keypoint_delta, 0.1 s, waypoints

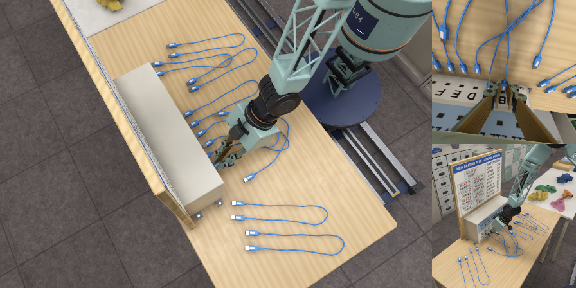R -5 1026 305, -43 87 -26, 51 0 -86, 15. Camera 1093, -2 94 33, 100 2 0

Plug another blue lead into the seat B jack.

R489500492509500488495500512
